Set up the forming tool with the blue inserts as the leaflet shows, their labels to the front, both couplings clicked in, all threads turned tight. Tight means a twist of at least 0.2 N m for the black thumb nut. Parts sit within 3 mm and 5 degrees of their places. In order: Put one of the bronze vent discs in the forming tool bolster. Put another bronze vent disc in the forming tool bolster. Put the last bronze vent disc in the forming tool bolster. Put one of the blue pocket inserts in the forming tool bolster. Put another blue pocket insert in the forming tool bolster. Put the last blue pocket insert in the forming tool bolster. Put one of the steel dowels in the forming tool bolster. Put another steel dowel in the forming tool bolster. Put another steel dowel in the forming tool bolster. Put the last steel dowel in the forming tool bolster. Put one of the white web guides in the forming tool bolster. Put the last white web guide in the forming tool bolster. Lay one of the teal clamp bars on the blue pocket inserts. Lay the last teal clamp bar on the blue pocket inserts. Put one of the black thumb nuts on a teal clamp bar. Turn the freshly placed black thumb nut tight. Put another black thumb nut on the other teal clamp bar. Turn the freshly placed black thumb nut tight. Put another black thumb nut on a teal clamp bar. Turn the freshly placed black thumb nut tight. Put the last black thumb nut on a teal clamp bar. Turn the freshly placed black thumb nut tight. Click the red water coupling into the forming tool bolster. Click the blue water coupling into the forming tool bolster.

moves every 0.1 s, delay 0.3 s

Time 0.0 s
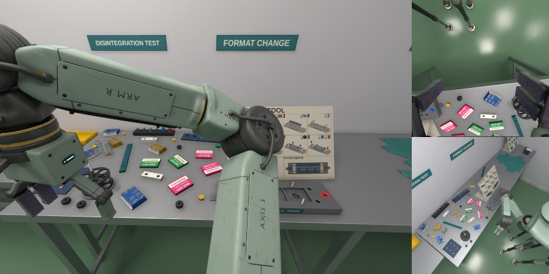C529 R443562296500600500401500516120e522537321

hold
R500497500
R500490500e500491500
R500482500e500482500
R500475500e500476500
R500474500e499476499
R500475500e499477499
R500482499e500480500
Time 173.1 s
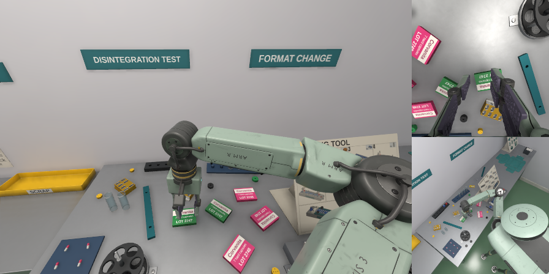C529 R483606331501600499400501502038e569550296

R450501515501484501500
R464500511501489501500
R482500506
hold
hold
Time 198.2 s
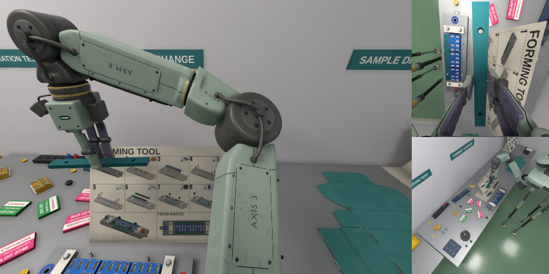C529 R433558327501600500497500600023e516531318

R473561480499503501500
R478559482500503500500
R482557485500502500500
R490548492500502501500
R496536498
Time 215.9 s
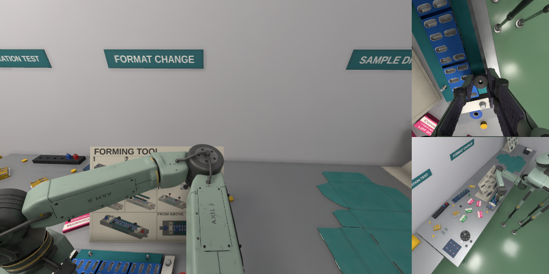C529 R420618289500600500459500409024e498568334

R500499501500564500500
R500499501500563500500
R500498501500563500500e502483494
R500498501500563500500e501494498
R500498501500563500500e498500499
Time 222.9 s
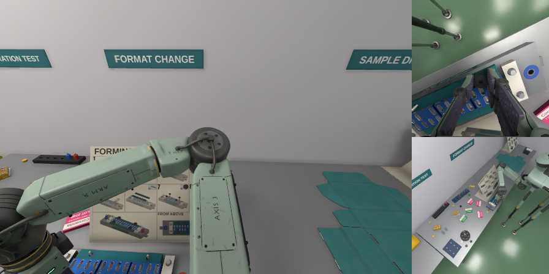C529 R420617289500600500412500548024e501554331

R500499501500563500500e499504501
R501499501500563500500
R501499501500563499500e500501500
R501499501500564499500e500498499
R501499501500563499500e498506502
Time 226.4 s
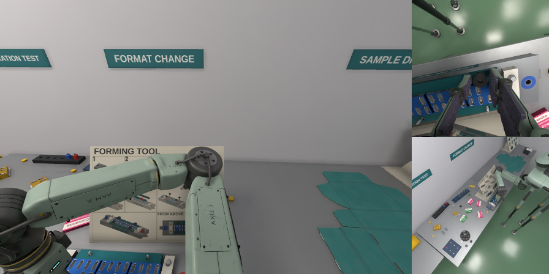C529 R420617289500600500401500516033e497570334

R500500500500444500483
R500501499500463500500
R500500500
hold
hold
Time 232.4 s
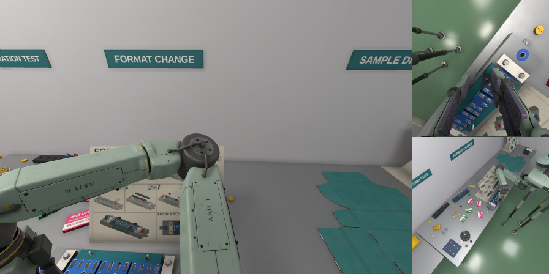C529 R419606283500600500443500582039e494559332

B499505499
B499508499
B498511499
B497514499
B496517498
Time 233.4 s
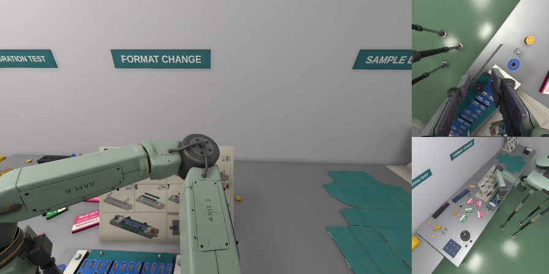C529 R419606283500600500443500582039e495559332

B494531496
B493534496
B493537496
B493538496
B493540495
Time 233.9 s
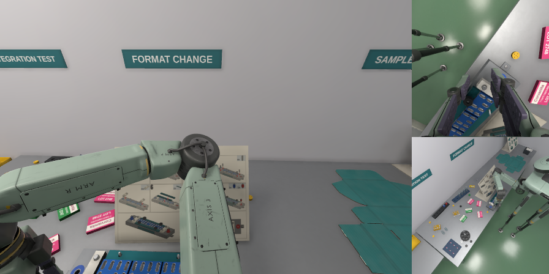C529 R419606283500600500443500582039e495559332

B492540495
B491543495
B491544495
B491544495
B491546495
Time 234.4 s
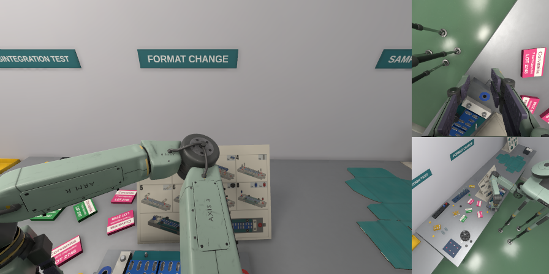C529 R419606283500600500443500582039e496559332

B491548494
B491548494
B491548494
B491549495
B490549495
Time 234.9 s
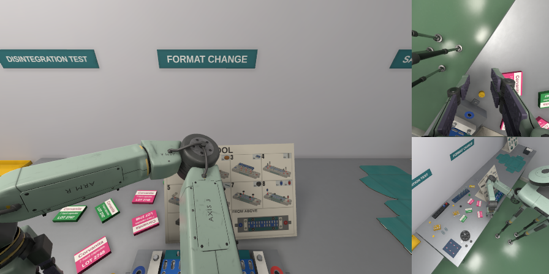C529 R419606283500600500443500582039e496559332

B490549494
B490549494
B491548494
B491549495
B491548495
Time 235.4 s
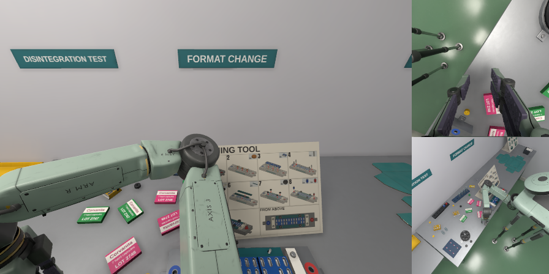C529 R419606283500600500443500582039e496559332

B491547495
B491545494
B492544495
B492543495
B492541495
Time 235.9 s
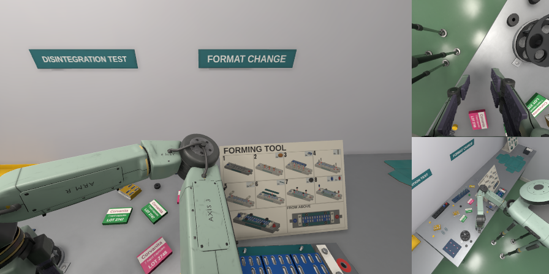C529 R419606283500600500443500582039e494559332

B492540495
B492538496
B493537496
B493535496
B494533496
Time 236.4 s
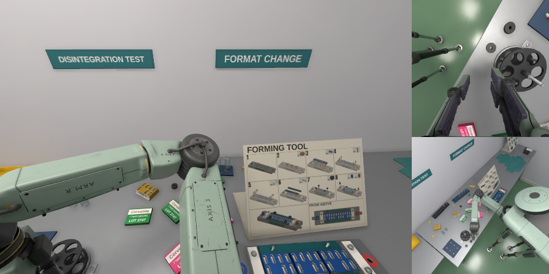C529 R419606283500600500443500582039e496559332

B494530496
B494528497
B495526497
B496523497
B496521497
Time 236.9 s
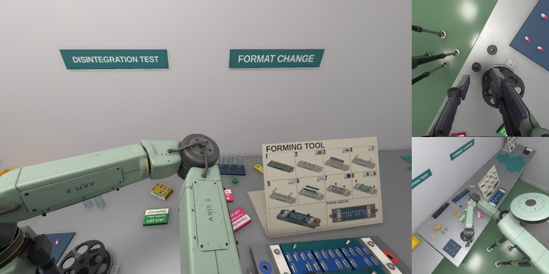C529 R419606283500600500443500582039e495559332

B496518498
B497515499
B498513499
B498510499
B498507499
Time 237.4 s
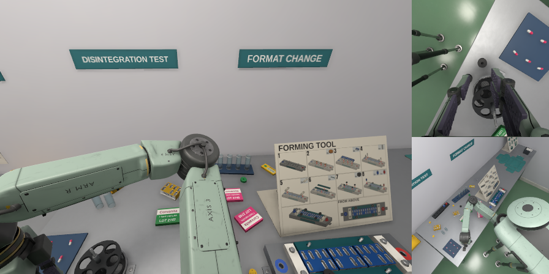C529 R419606283500600500443500582039e494559332

B499504499
hold
hold
hold
R502512498
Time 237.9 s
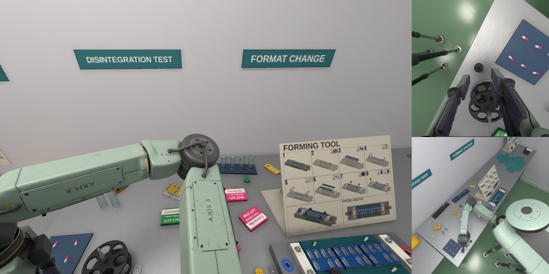C529 R419606283500600500443500582039e494559332

R504525496
R504536497
R501537499
R500531500
R500525500
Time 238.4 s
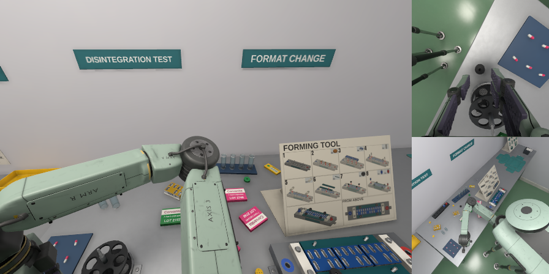C529 R420613282500600500443500582039e494561332

R500517500
R500511500
R500505500
R500502500
R500501500
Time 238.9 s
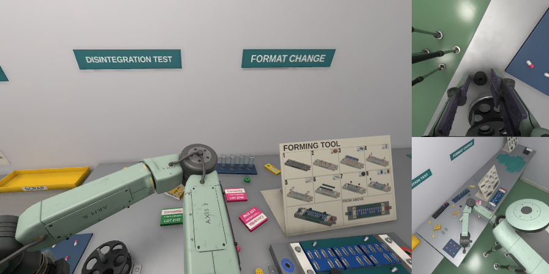C529 R420626282500600500443500582039e494568333

R500500500501500500482
R500500500
R500500500500500500500
hold
R500500500
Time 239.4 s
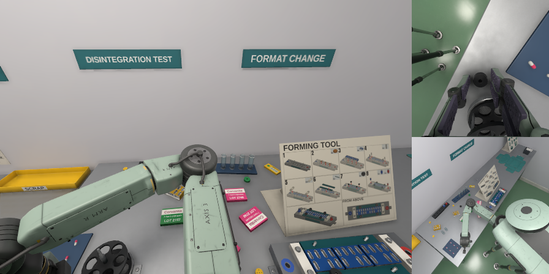C529 R420627282500600500443500582035e494568334

hold
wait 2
R500485500
R500468500
R500450500
R501440500e500474494
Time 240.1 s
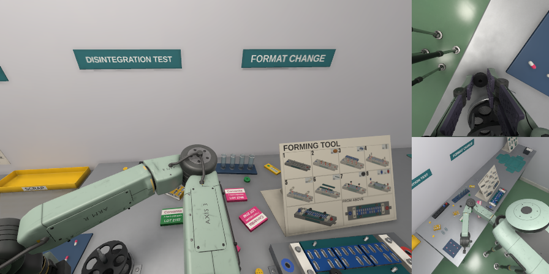C529 R420627282500600500443500582024e494568334

R504436503e503474493
R512441507500499499500e510478494
R530463519500497499500e536487497
R548485530500495500500e563495497
R559498538500494500500e582497491
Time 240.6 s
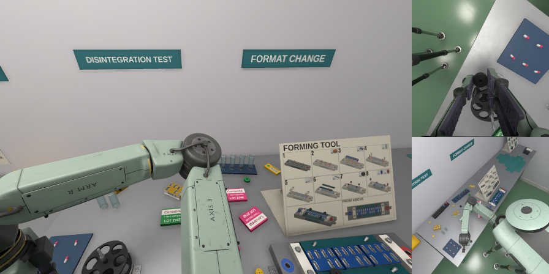C529 R421603282499600500443500582024e495557331

R560500538500493499500e581499484
R561501538500493498500e580501477
R561501536500493499500e575503470
R560501535500492499500e571501463
R561500533500491499500e566499456
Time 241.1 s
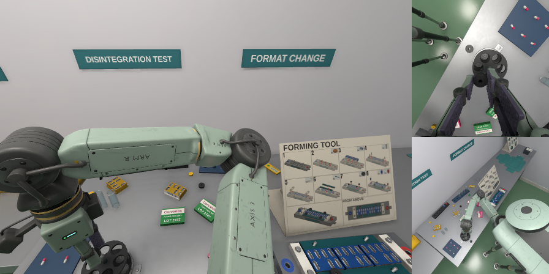C529 R443593297499600500437499577024e526554327

R564500530500491499500e562498449
R567500526500491499500e559497442
R567500521501491499500e550495438
R567500517501491499500e543494435
R568500511500491499500e536500437
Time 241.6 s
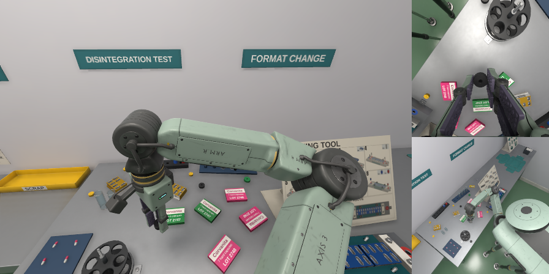C529 R474593314499600500426500567024e562555308

R569500506500491499500e531503436
R570501501500491500500e524500432
R569501497500492499500e517494430
R570500494500492499500e511497434
R571500492500491499500e505497438
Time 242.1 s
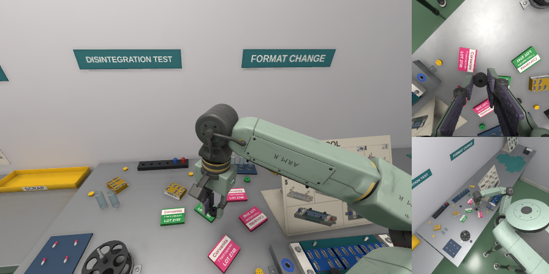C529 R509593322499600500416499555024e583555276

R569500491500491499500e501498445
R569500490500492499500e498498452
R570500491500493499500e499506461
R567502491500494499500e496501467
R560512492500494499500e496502474
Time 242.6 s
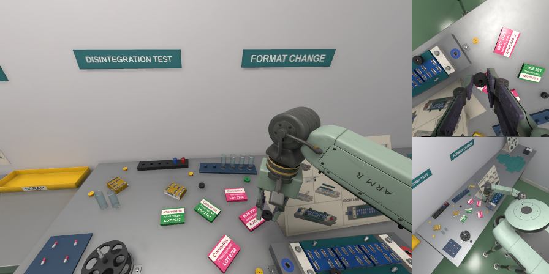C529 R544593319499600500409499541024e589554243

R546522494500494499500e500510482
R527530497500496499500
R510529500500497499500
R501520501
hold
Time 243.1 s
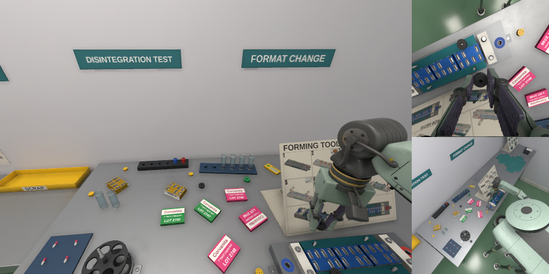C529 R576597314499600500405499531024e588557227

hold
hold
hold
R500511501
R500521502
R500521502
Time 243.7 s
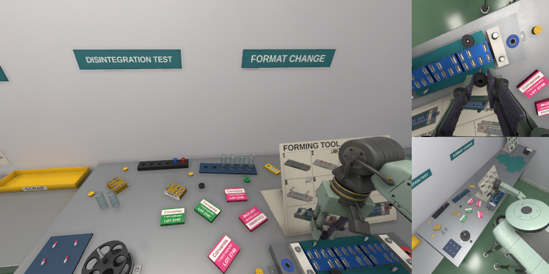C529 R578606314500600500404500528024e589562226

R500514501
R500509500
R500509499
R500508500
R500508500
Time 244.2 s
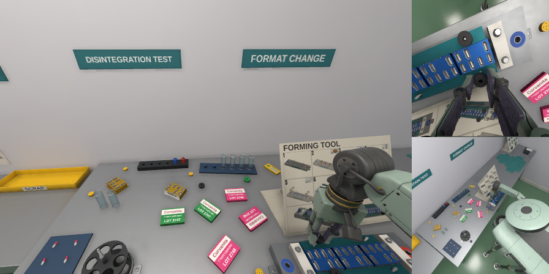C529 R578613315500600500404500528024e590565226

R500505500
hold
hold
R500500500500523500500
R500500500500547500500
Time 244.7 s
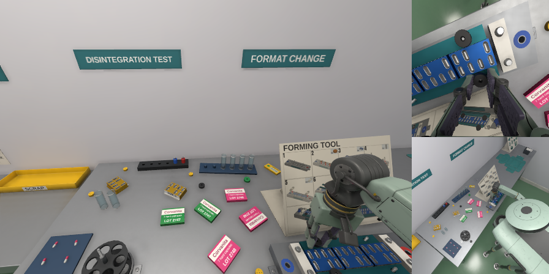C529 R578617314500600500404500528024e590567226

R500500500500559500500
R500500500500559500500
R500500500500560500500e494479498
R500500500500559500500
R500500500500560500500
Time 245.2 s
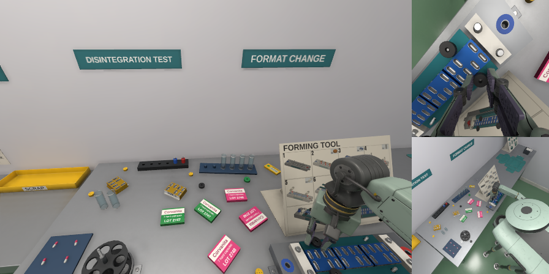C529 R578617314500600500430500571024e589564225

R500500500500559500500
R500500500500559500500e499497500
R500500500500560500500
R500500500500560500500e500501500
R500500500500560500500e500501501
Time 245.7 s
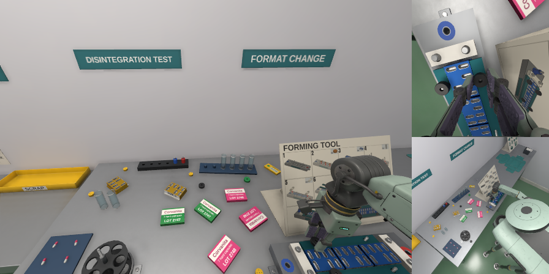C529 R578617314500600500527500596024e586554224

R500500501500561500500e500500501
R500500501500560500500e501502501
R500500501500560500500
R500500501500559500500e501502501
R500500501500560500500e500499501
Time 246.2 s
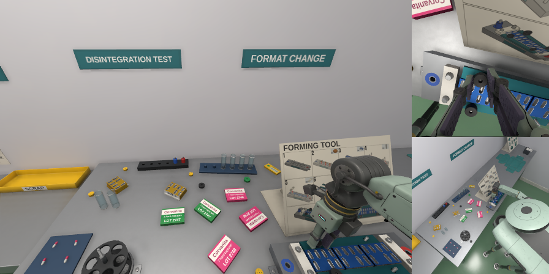C529 R578617314500600500597500524024e586554224

R500500501500560500500e501503501
R500500501500561500500e500500501
R500500501500559500500e500499500
R500500501500560500500e501502500
R500500501500560500500
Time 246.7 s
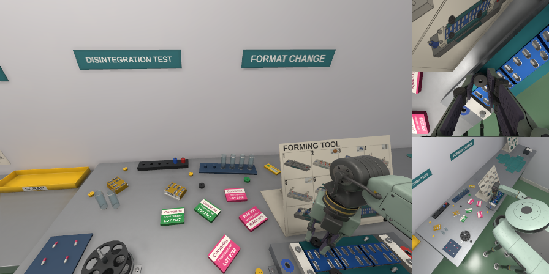C529 R578617314500600500569500428024e586553224

R500500501500560500500e501503500
R500500500500559500500e501502500
R500500501500560500500
R500500500500556500510
R500500500500536500509
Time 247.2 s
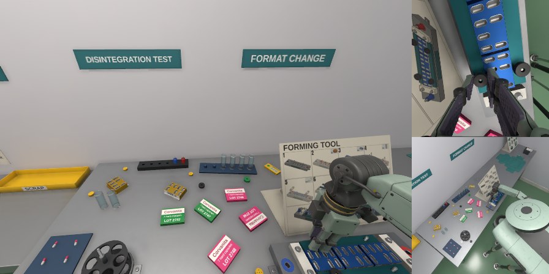C529 R578617314500600500472500404024e586553225

R500500500500515500500
hold
R500500500500496500500
R500500500500475500500
R500501500500453500500
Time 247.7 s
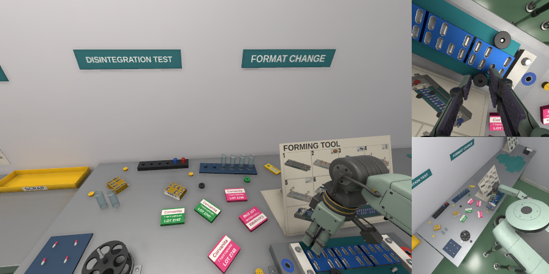C529 R578617314500600500414500448033e584549225

R501501500500439500500
R500500500500438500500e508524501
R500500500500435500500
R500500500500436500500
R500501500500436500500
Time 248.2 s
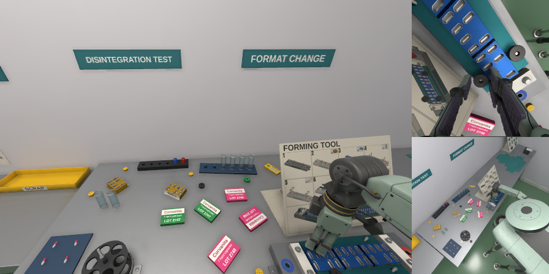C529 R578617314500600500453500412033e586554225

R500501500500437500500
R500501500500436500500
R500500500500438500500
R500500500500436500500
R500501500500435500500e501504500
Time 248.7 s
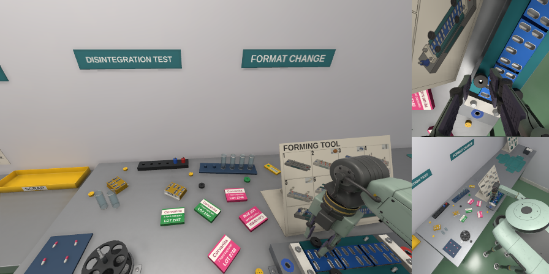C529 R578617314500600500551500414033e589565225

R500500500500436500500e500499500
R500500500500436500500
R500500500500437500500e501505500
R500500500500436500500e499496499
R500499500500435500500
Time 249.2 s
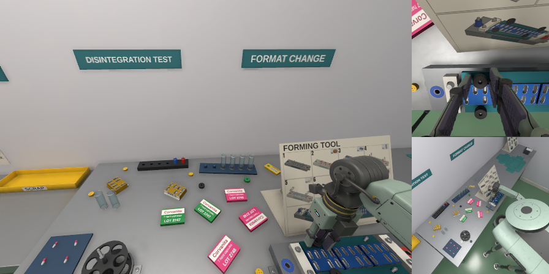C529 R578617314500600500600500507033e590569226

R500500500500436500500e500501500
R500501500500437500500e499495499
R500500500500436500500
R500499500500435500500e501504501
R500501500500437500500e500499499
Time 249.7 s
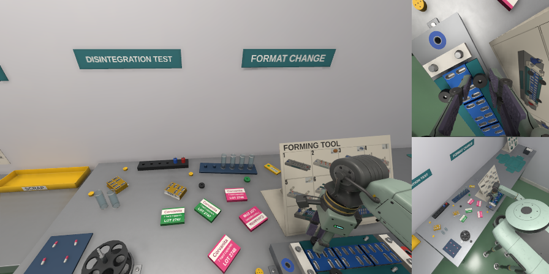C529 R578617315500600500528500596033e591570226

R500500500500436500500e499496499
R500500500500440500488
R500500500500461500500
hold
hold
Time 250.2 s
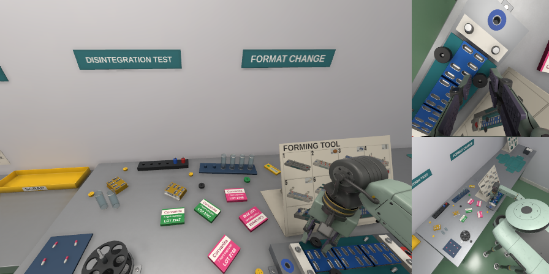C529 R578617314500600500425500567033e590569226

R500500500500500500500
hold
R500500500500500500496
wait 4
R500500500500525500500
R500500500500549500500
R500500500500561500500
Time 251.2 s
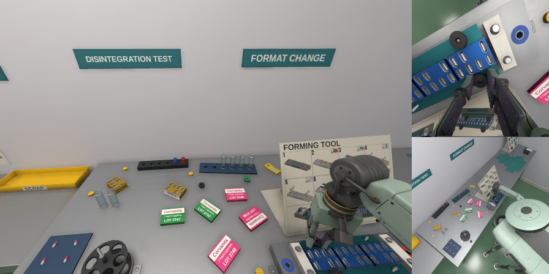C529 R578617315500600500407500537024e591571226

R500500500500562500500
R500500500500563500500
R499500500500562500500
R499500500500563500500
R499500501500564500500
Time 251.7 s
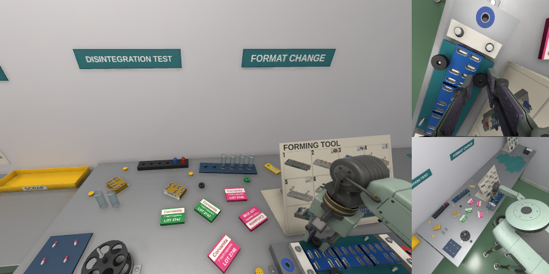C529 R578617314500600500459500591024e590565225

R500500501500563500500
R500500501500564500500
R500500501500564500500e498492500
R500500501500563500500
R500500501500562500500e501502500
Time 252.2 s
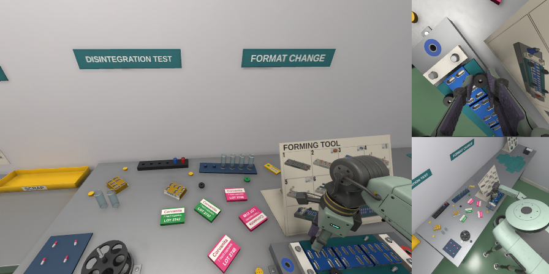C529 R578617314500600500553500585024e587556225

R500499501500564500500e501502500
R500499502500564500500
R501499501501564500500e499498500
R501499501501563499500e500501500
R501499501500564499500e503508500
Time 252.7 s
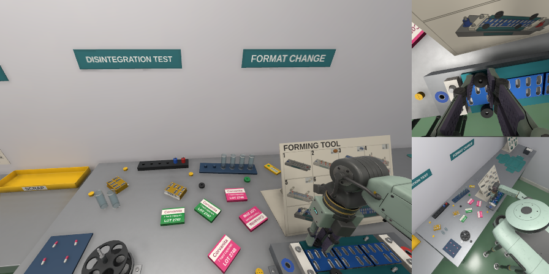C529 R578617314500600500598500479024e586554224

R501499501500563500500
R501499501500563500500e501502501
R501499501500563500500e500500500
R501499500500564500500e501504500
R501499500500562499500e499498501
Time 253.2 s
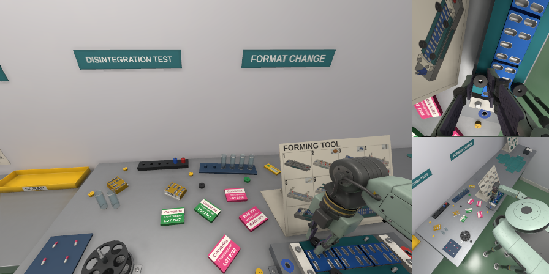C529 R578618314500600500535500406024e586554224

R501499500500558500510
R501499500500539500509
hold
R500500500499503500500
R500500500500496500500
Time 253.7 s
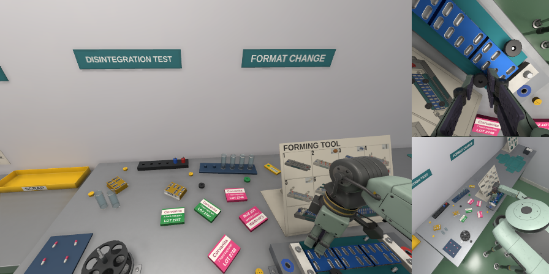C529 R578617314500600500425500433024e586553224

R500500500500475500500e504511500
R500500500500452500500
R500501500500440500500
R500501500500437500500
R499500500500437500500
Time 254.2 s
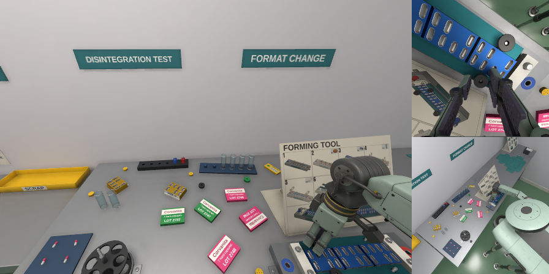C529 R578617314500600500419500441033e586553224

R500500500500438499500e506521502
R500500500500438500500
R500500500500436500500
R500500500500436500500
R500500500500437500500
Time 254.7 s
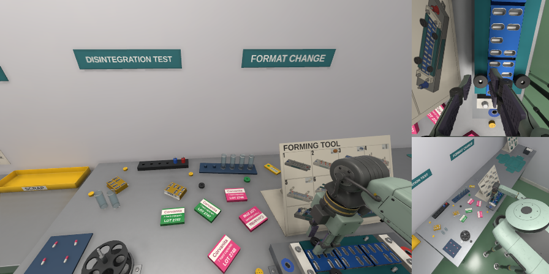C529 R578617314500600500522500402033e589563225

R500500500500437500500e500501501
R500500500500437500500e499496500
R500500500500438500500
R500500500500438500500e502508501
R500500500500436500500e500499499
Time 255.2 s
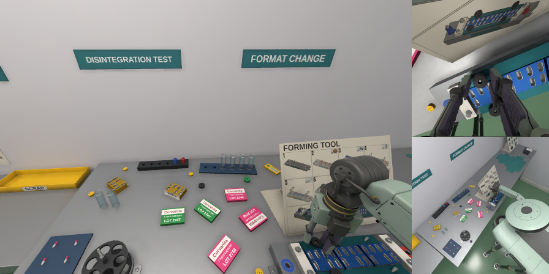C529 R578617314500600500597500477033e590569226

R500500500500437500500
R500500500500438500500e500502500
R500500501500437500500e499495499
R500500500500438500500
R500500499500438500500
